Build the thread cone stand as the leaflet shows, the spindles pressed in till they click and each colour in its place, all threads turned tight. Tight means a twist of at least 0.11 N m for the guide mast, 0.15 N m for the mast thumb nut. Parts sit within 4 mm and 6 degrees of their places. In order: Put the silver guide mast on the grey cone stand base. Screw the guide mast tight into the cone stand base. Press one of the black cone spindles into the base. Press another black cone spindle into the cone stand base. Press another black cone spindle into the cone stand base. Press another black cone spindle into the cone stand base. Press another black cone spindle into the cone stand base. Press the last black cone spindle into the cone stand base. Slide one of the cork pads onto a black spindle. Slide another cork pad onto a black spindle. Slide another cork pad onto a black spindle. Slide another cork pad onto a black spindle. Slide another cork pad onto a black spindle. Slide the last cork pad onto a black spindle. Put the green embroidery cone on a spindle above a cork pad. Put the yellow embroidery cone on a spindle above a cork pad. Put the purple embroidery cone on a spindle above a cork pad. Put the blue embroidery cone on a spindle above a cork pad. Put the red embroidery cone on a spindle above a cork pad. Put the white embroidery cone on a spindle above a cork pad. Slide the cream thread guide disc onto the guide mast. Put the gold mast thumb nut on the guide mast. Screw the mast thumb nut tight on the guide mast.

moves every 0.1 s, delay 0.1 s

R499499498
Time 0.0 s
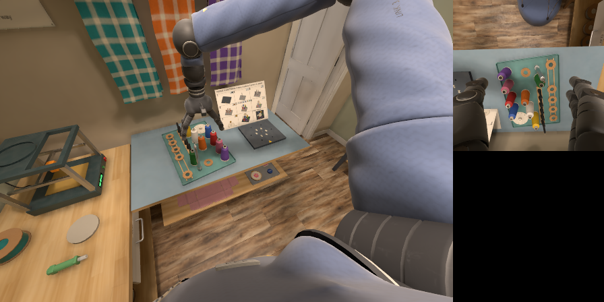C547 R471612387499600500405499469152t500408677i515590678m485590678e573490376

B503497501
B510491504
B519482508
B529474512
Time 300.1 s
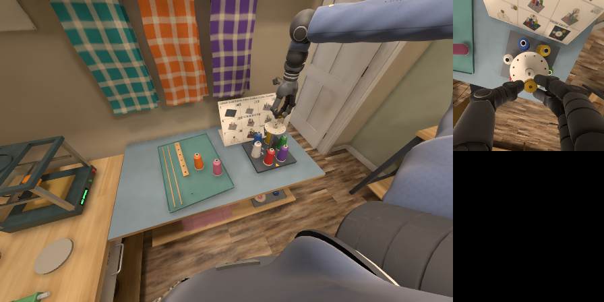C547 R567611417500600500585500552015t500481676i515519677m485520677e645504344

Rt500506498i500495499m500495499
Rt500505498m500496499
R499498498i500496498m500497499
Rt500503499i500497499
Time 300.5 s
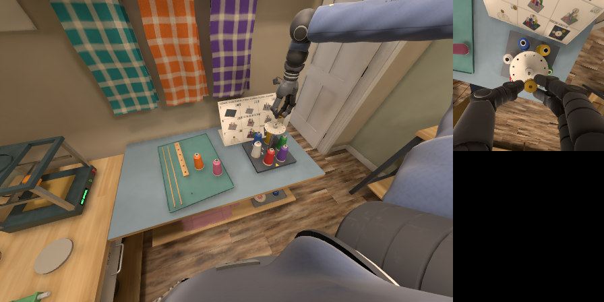C547 R567610417500600500585500552016t500481676i515519678m485520678e645504344

Rm500498499
R498504499t500503499
R496516501
R495521502m500497499
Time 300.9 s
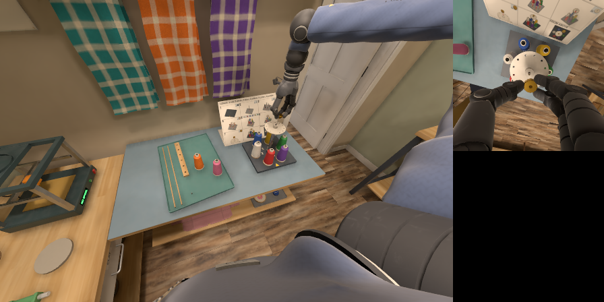C547 R567612417500600500585500552016t500481676i515520678m485520678e644506346

R497518502t500504499
R499512499i500496499
R500507498
R499505498
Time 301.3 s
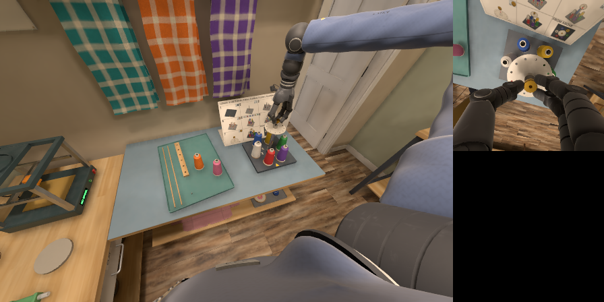C547 R566620418501600500585500552016t500481677i515520678m485520678e644508347

R499506498
R499504499t500503499i500498499m500498500e500502501
R499501499t500502499m500499500
hold
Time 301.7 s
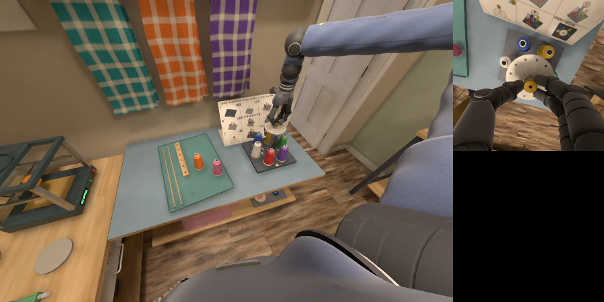C547 R566622418500600500585500552016t500481677i515519678m485520678e643509348

hold
Rt500504499i500497499m500498499
R499499499500510500500t500505499i500496499m500496499
R499499499500529500500t500506498
R499499500500543500500i500496499e502505501
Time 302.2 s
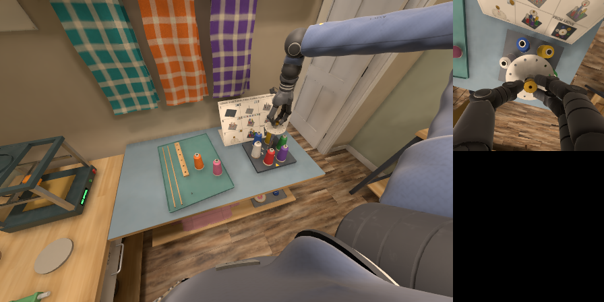C547 R566623418500600500591500542016t500481677i515519677m485520678e643510348

R499499500500547500500t500504498i500497499m500497499
R499499499500548500500
R499499499501547500500t500503499e502508501
R499499500501547500500t500505499
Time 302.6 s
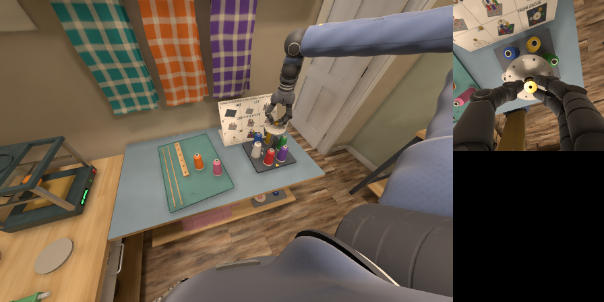C547 R566623419500600500596500473016t500481676i515519677m485520677e644512348

R499498499500547500500t500506498i500496499m500496499e500505502
R500499499500547500500
R500499499500547500500
R500498499500548500500t500505498m500497499e502508501
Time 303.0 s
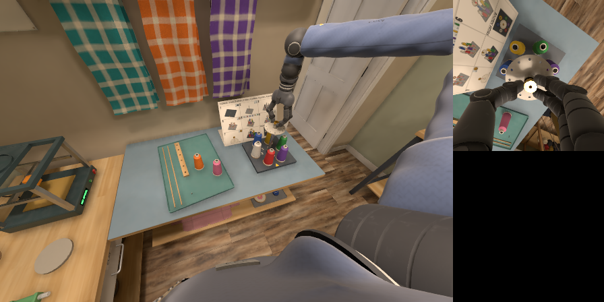C547 R566623419500600500555500417015t500481676i515519677m485519677e645515348

R500499498500548500500i500497499
R500499498500547500500e501505501
R500498498500547500500
R499498498500547500500
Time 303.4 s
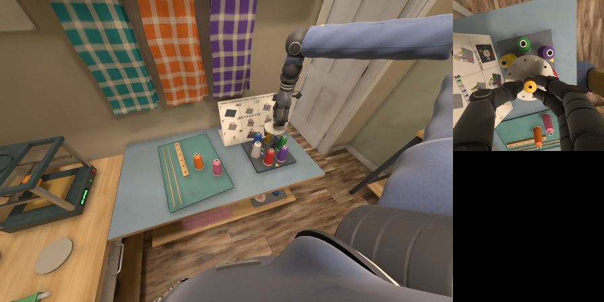C547 R567623419500600500478500403016t500481676i515519677m485519677e645517348

R499499497500547500500t500506498i500496499m500497499e500505501
R499498497500547500500
R499498497500547500500
R499499497500547500500i500497499e501505501
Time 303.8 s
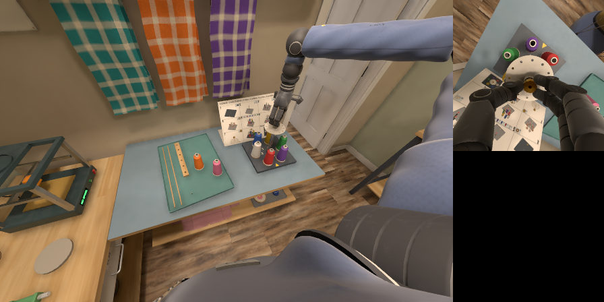C547 R567623419500600500425500434016t500480676i515518677m485519677e646519348

R499498497500547500500
R498498497500547500500
R498498497500547500500e500505501
R498498497500547500500
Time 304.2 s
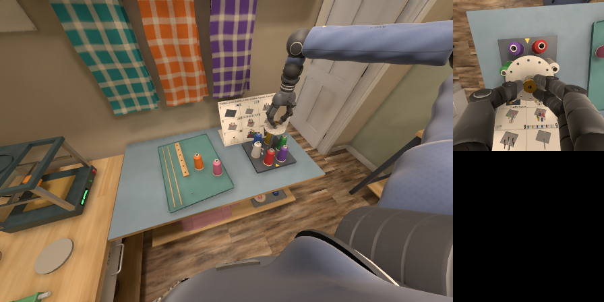C547 R567623418500600500400500500016t500480676i515518677m485519677e647520348

R498498497500547500500
R498498498500547500500e500503501
R498498498500547500500
R497498498500547500500t500505498i500498499m500498499
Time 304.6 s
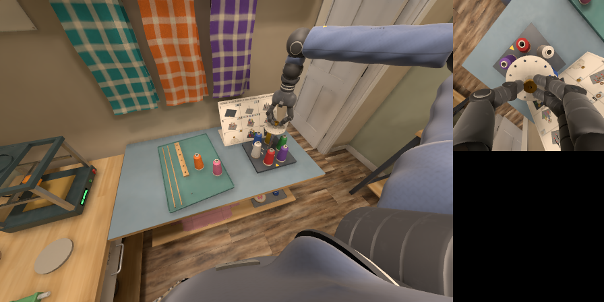C547 R567623418500600500424500565016t500480676i515518677m485519677e647521348

R497498498500547500500e501506501
R497498498500547500500t500506498
R497498498500547500500m500497499e501503500
R498498499500540500500t500503499i500499500m500498500e500496499
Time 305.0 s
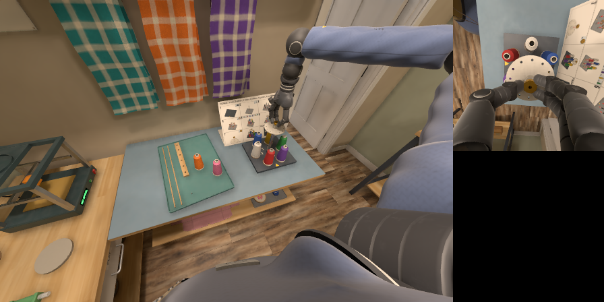C547 R566623418500600500485500599016t500481676i515519677m485520677e647523349

R498498499501529500500t500499500i500499500m500499500
R499498499501504500500t500498500i500501500m500501500
R500498499500475500500t500497500i500503500m500503500e501499499
R500499498500458500500t500497500i500504500
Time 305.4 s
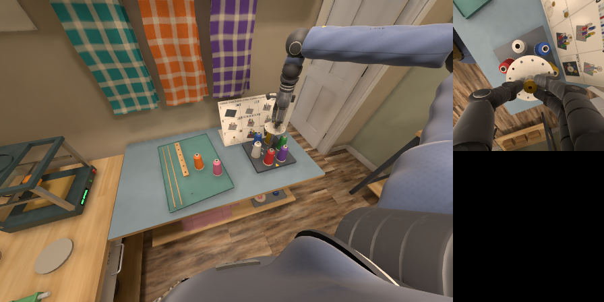C547 R566623418500600500509500600019t500479676i515519677m485521678e647521348

R500498498500454500500m500503500
R501498499500453500500i500501500e500498499
R500498500500453500500t500498500i500501500m500501500
R500498499500453500500t500498500i500501501e499497500
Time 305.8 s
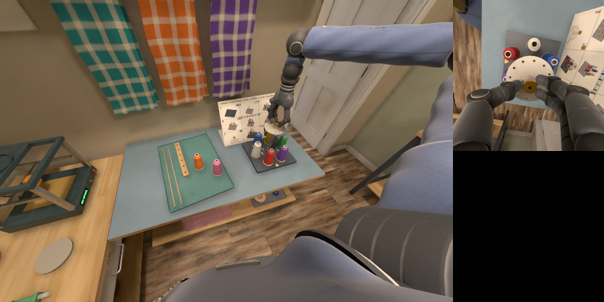C547 R567623418500600500443500582024t500476677i515522677m485524678e647520348

R500499499500453500500i500502501
R500498500500454500500
R500498500500454500500e498497501
R499498500500453500500
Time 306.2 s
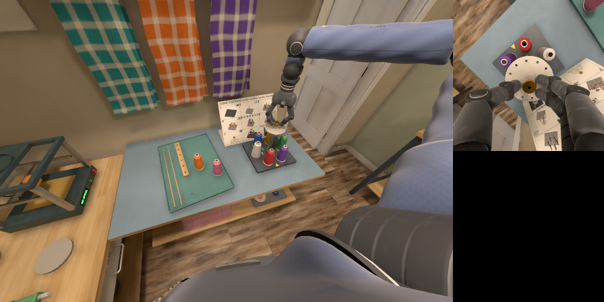C547 R567623418500600500403500525027t500474677i515524678m485524678e647518348

R499498499501453500500e498496500
R499499499500454500500
R499498499500453500500
R498498500500453500500e498496501
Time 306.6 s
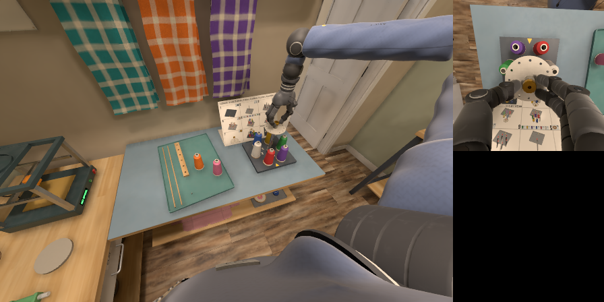C547 R567623419500600499414500448027t500474677i515524678m485524678e646516348

R498498500501453500500
R498498499501454500500
R499499498500453500500e498497501
R499498499500452500500
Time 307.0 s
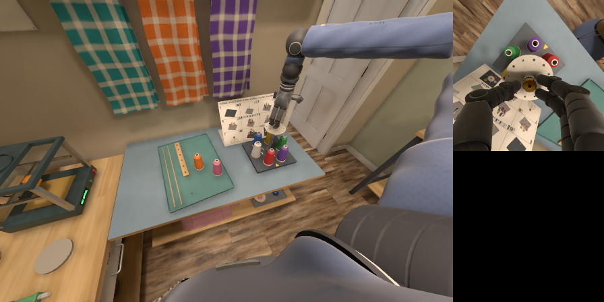C547 R567623419500600500461500408027t500474677i515524678m485524678e645514348

R498498499500452500500e497495501
R497498499500452500500
R497498498500451500500e498496500
R498499497500451500500
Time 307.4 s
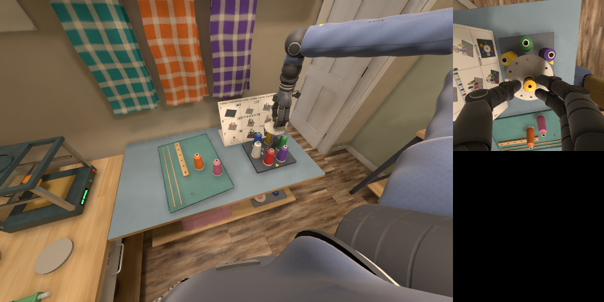C547 R566623419500600499533499405027t500474677i515524678m485524678e644512348

R499498498501452500500e499496499
R499498498501452500500
R499498497500451500500
R499498497500451500500e498496500
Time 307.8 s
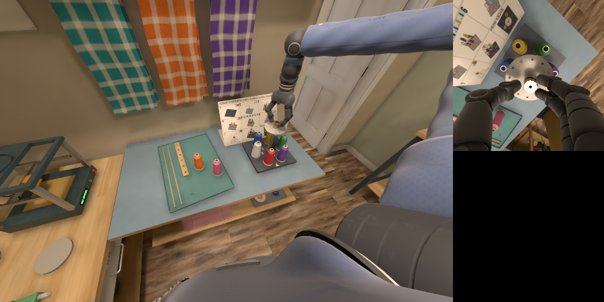C547 R566623419500600500588500452027t500474677i515524678m485524678e643510348

R499498498500451500500
R499498497500452500500e498495500
R499499497500451500500
R500498497500453500500t500504500i500496500m500497500e499495499
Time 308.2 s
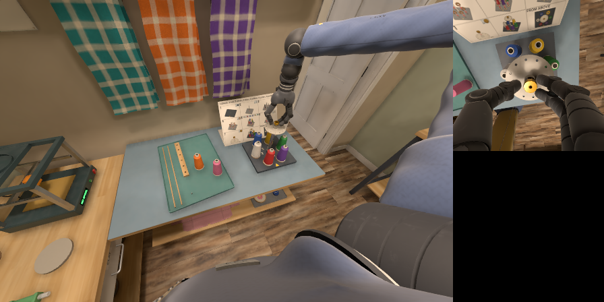C547 R566623418500600500597500523027t500474677i515524678m485524678e643507347

R500498498500463500500t500505500i500495500m500496500
R499498498500476500500i500495500
R499499498500488500500t500501500i500499500m500499500
Rt500504498i500497498m500497499
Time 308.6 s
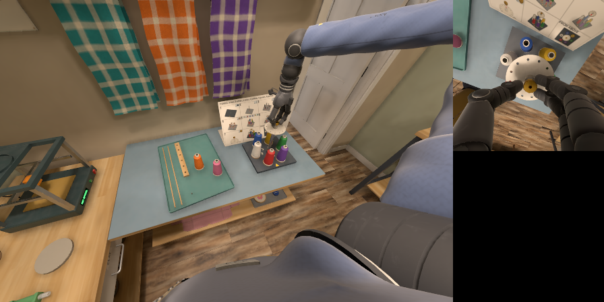C547 R566623418500600500575500566019t500479677i515520678m485521678e642505347

Rt500508497i500493498m500494498
Ri500494498m500495498
Rm500495499
hold
Rm500495499
R498497499i500494498m500494498
Rt500507497
R499498499
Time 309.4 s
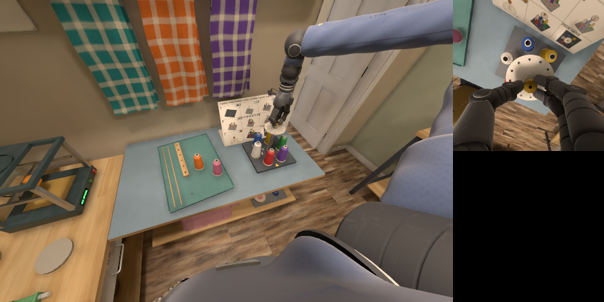C547 R566623418500600500574500567016t500481676i515519677m485519677e642505347

Rt500509497i500493498m500493498
Ri500492498
R498498499500511500500m500492498
R498498500500530500500t500509497e500505502
R498498500500544500500t500508498i500494498m500493498
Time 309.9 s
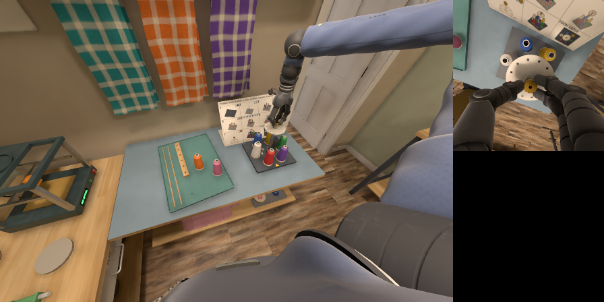C547 R566623418500600500586500550015t500481676i515518678m485519678e642506347

R498498500500549500500t500506498i500495498m500494498e502508502
R499498500500549500500t500505498i500496498m500495498
R499498500500549500500t500503499i500497499m500496499e501507502
R499498500500550500500m500497499
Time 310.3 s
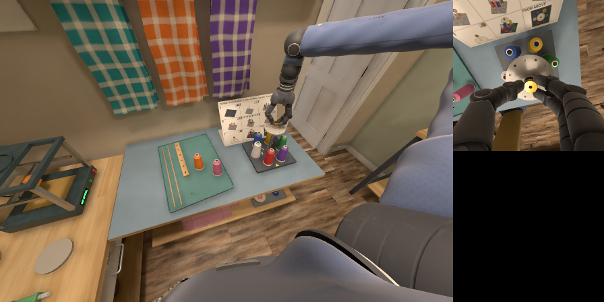C547 R566623419500600500598500479016t500481676i515519678m485520678e643509348

R499498499501549500500t500503499
R500498499500549500500e502507501
R500498499500549500500t500502499i500497499
R499498499500549499500
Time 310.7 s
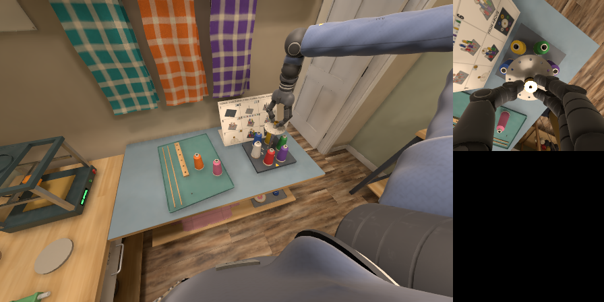C547 R566623419500600500558500418016t500481676i515520678m485520678e643511348

R500498498500548500500e501508502
R500498498500549500500t500503499i500496499
R500499498500549500500t500504499i500495499m500496499e502505500
R499499498500548500500
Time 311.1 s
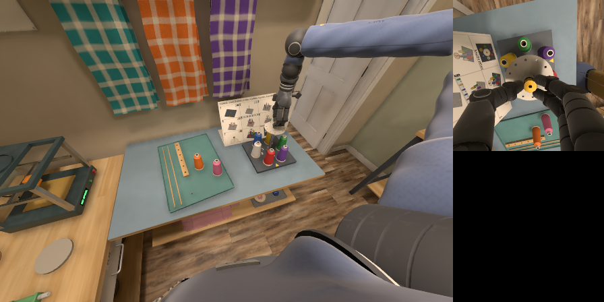C547 R566623419500600500488500401016t500480676i515519678m485519677e644513348

R499498498500547500500t500505498
R499499498500547500500t500505498i500497499m500498499e502507501
R499499498500547500500t500504499i500498499m500499500
R499498497500547500500t500503499m500499500
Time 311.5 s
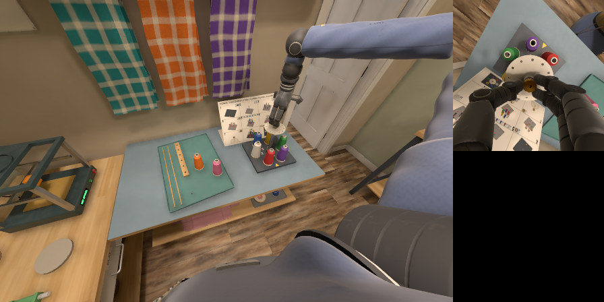C547 R567623419500600500426500433016t500480676i515518678m485518677e645516348

R499499497500547500500m500500499e502506500
R499499497500546500500m500501500
R499498497500546500500i500499500
R499499497500547500500t500507498i500498499m500498500e500504501
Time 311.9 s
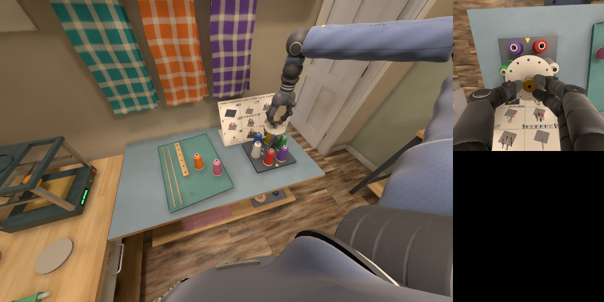C547 R567623419500600500400500498017t500479677i515518678m485519677e647518348

R498499497500547500500t500508497i500496499m500496499
R498498497500547500500
R498499497500546500500t500506498i500497499m500498499e501506501
R498499498500546500500i500498499
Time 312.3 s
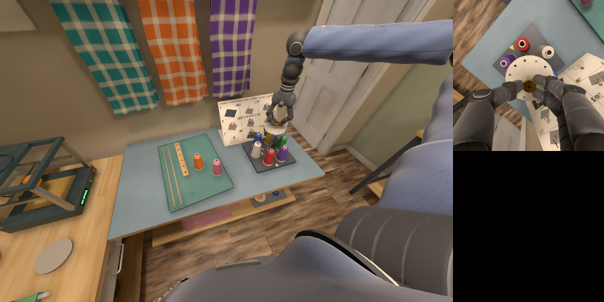C547 R567623418500600500428500570016t500480676i515518678m485518677e647519348

R497498498500547500500
R497499498500547500500e501506501
R497499498500547500500
R497498498500545500500e500503501
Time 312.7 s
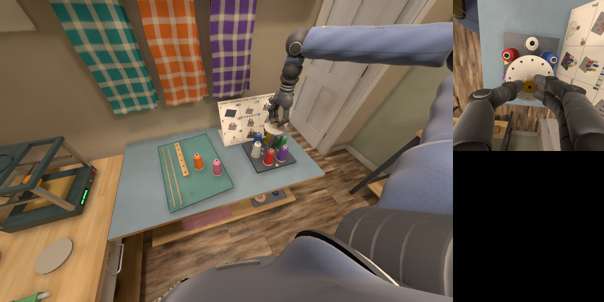C547 R566623418500600500482500598016t500480676i515518677m485519677e647521349

R497499498500537500500t500502500i500499500m500499500e499493499
R498498498500523500500t500499500i500501500m500501500e498490499
R499498499500495500500t500497500i500502500m500501500
R500499499500469500500t500496500i500504500m500502500e500498499
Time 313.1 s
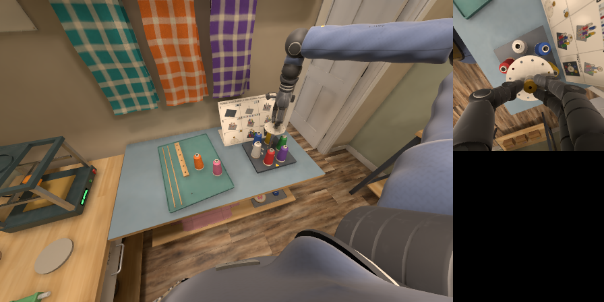C547 R566623418500600500512500599019t500478677i515519678m485521678e646518349

R500499499500456500500t500496500i500504500m500502500
R500498498500453500500m500502500e500497499
R501498498500453500500
R500498499500453500500i500501500e500497499
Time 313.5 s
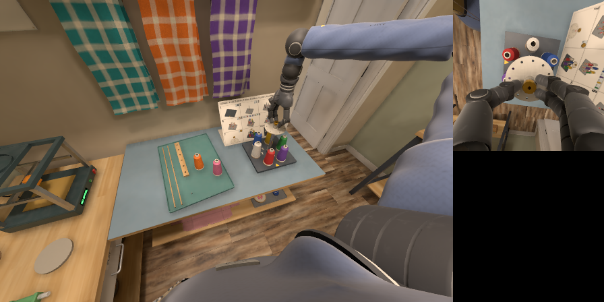C547 R567623418500600500446500584026t500475677i515523678m485523678e646516348

R500499499500453500500i500501500m500501500
R500498500500453500500i500501500e499497500
R500498500500454500500i500501500
R500498500500453500500m500501500e499497500
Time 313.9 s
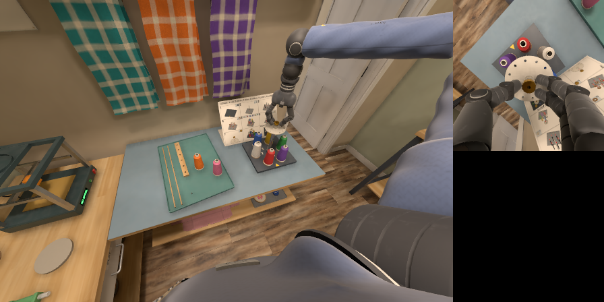C547 R567623419500600500404500529026t500474677i515524678m485524678e645515348

R500499500500453500500
R499498500500454500500e498496501
R499498499500454500500
R499498499500454500500e497495501
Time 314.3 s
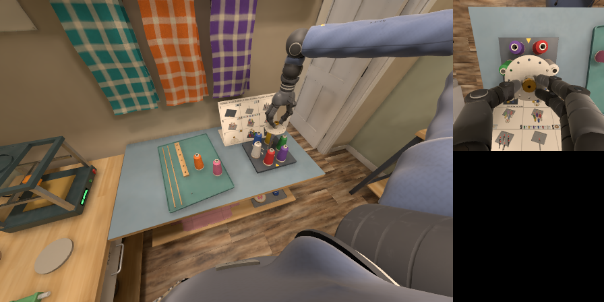C547 R567623419500600500409500460027t500474677i515524678m485524678e645513348

R498498500500454500500
R498497500501454500500
R498499499501455500500
R498499498500454500500
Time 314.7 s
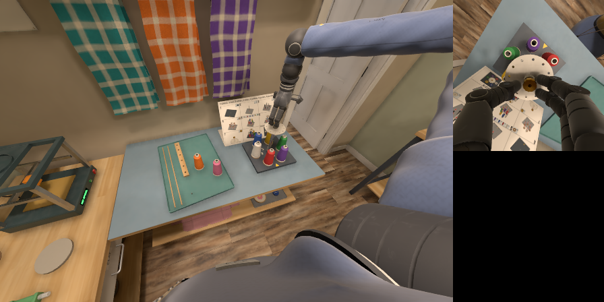C547 R567623419500600500456500410027t500474677i515524678m485524678e644511348

R498498499500452500500
R498498499500451500500e498498501
R498498498500451500500
R498498498500452500500e497494500
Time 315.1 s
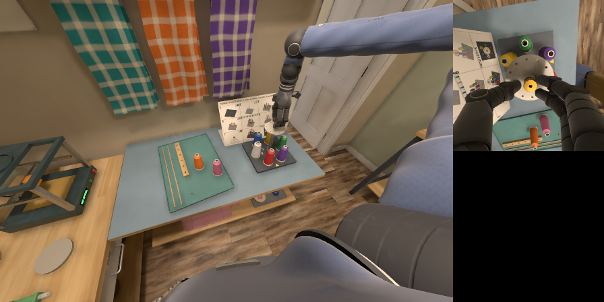C547 R566623419500600500536500407027t500474677i515524678m485524678e643510348

R499498498500452500500
R498498498500451500500
R498499497500451500500e498495500
R499499497500451500500
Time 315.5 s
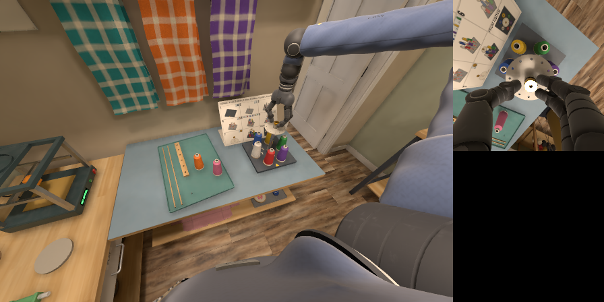C547 R566623419500600500585500448027t500474677i515524678m485524678e642506348

R499497498500452500500e499495499
R499498498500452500500
R499498497500451501500e499494498
R500499497500451500500
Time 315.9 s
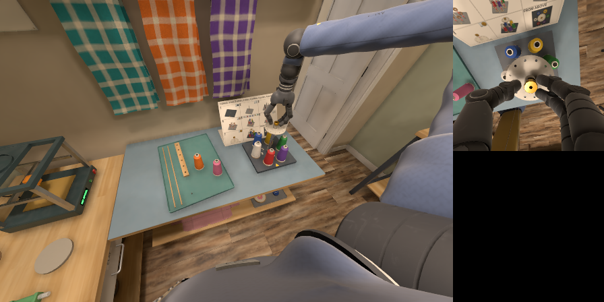C547 R566623419500600500598500519027t500474677i515524678m485524678e641503347

R500498497500455500500t500505500i500496500m500496500
R499498497500466500500e504510501
R499498498500479500500i500496500m500496500
R500499499500490500500t500501499i500499500m500499500
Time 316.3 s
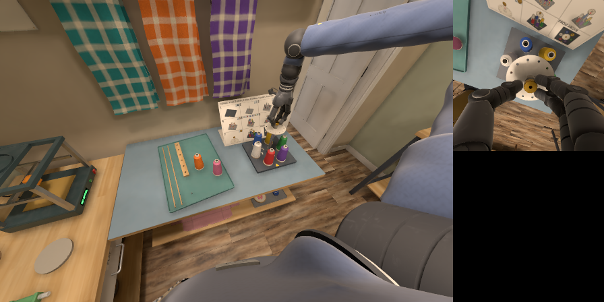C547 R566623418500600500575500567019t500479677i515520678m485521678e641504347

Rt500504498i500498499m500497499
Rt500507497i500496498m500496498
Rt500504499i500498499m500498499
R499498498500506500500t500504499i500498500m500497499
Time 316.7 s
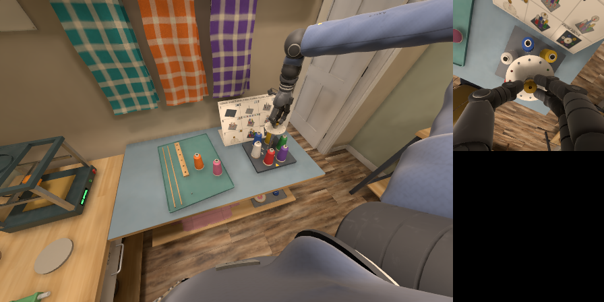C547 R566623418500600500574500567017t500481676i515519677m485521677e641504347

R499498499500524500500t500505499i500498500m500495499
R499498499500541500500t500506498i500496499m500494498
R498498500501548500500t500506498e503509502
R499498500501549500500t500507497i500495498m500493498
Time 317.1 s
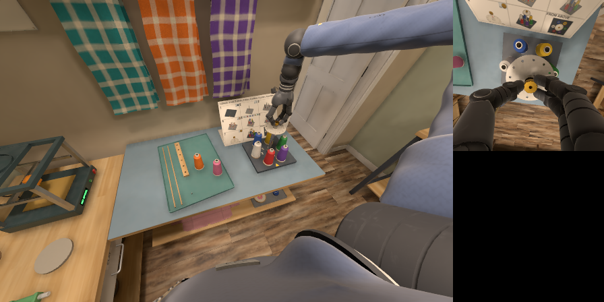C547 R566623419500600500599500512016t500481676i515519677m485520677e642507347

R499498499500549500500t500508497i500494498m500493498e501507502
R499498499500549500500t500509497m500492498
R499498500500549500500i500493498
R499498499500549500500e501507502
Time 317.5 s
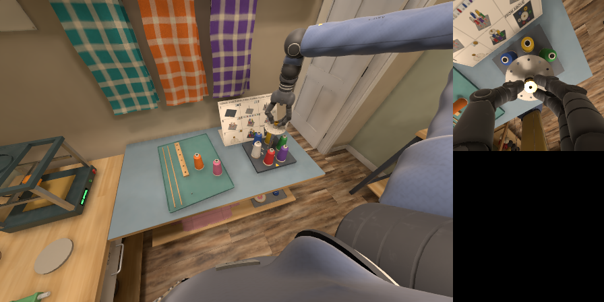C547 R566623419500600500586500450015t500482676i515519677m485520677e643510348

R499498499500549500500t500508497i500493498
R499498499500548500500t500507497i500494498m500493498
R500498498500549500500t500506498i500495499m500494499e502507501
R499498498500549500500m500495499
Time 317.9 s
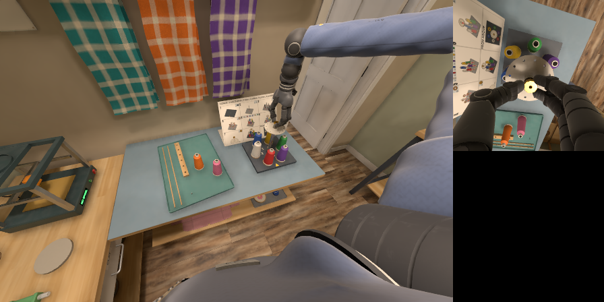C547 R566623419500600500530500405015t500481676i515518677m485520678e644512348

R499498498500549500500t500505498i500496499
R499499498500548500500t500505498m500497498e502507501
R499499498500547500500t500504499i500498499m500498499
R498498498500547500500t500504499i500499499e501505501
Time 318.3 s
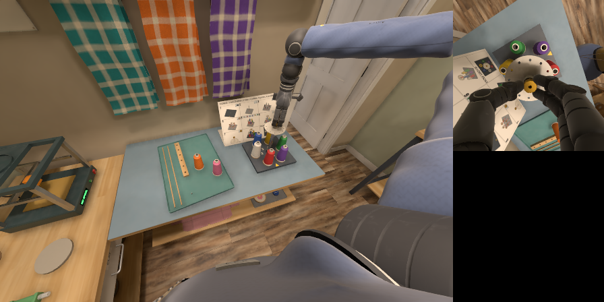C547 R567623419500600500458500409015t500480676i515518677m485519677e645515348

R498499498500547500500i500498499
R499499498500547500500t500505498
R499499498500546500500t500506498e502506500
R498499498500547500500
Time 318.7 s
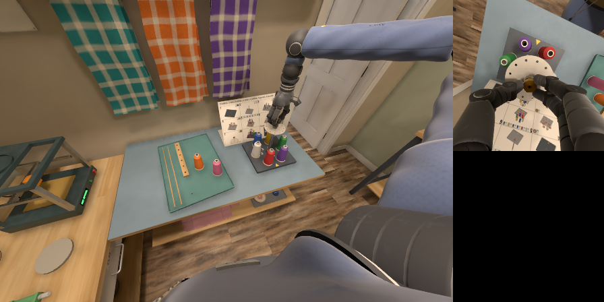C547 R567623419500600500409500458016t500480676i515518677m485519677e646517348

R498499497500546500500t500506498i500497499m500498499
R498499497500547500500e502506500
R498499498500547500500
R497499498500547500500t500507497i500496499m500497499e500503501
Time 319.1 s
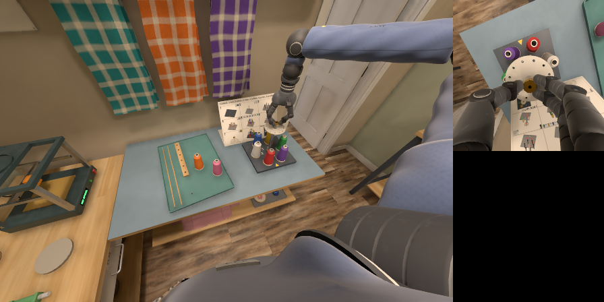C547 R567623419500600500404500527016t500480676i515518677m485519677e646519348

R497499498500547500500t500508497
R497498498500547500500
R497499498500546500500t500510496i500496498m500496499e501506501
R497499498500546500500
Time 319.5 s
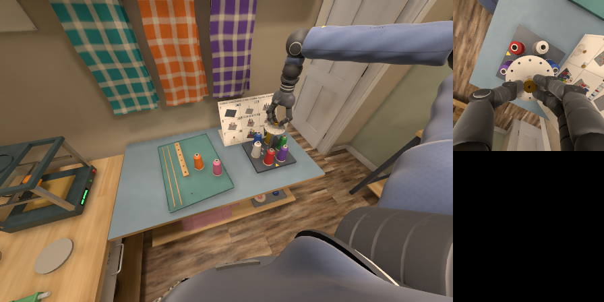C547 R567623418500600500452500588015t500480676i515518677m485519677e647520348

R497498498501547500500t500509497i500495499e501504500
R497498498501547500500t500510497i500494499m500495499
R497498499500539500500t500504498i500497499m500498499e500499500
R497499499500528500500t500499500i500500499m500499500e497491500
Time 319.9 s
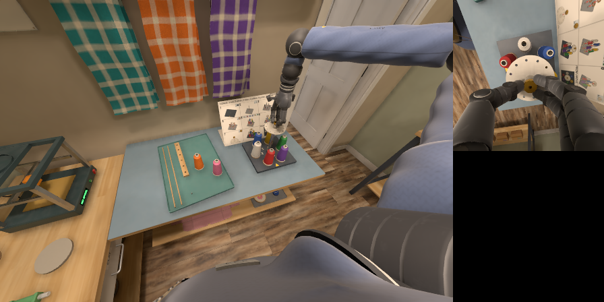C547 R566623418500600500508500600015t500481676i515518677m485519677e647520349

R498499499500504500500t500498500i500501500m500501500
R499498499500475500500t500497500i500503500m500503500e500496499
R500498499500458500500t500497500i500503500
R500498499500453500500e500497499
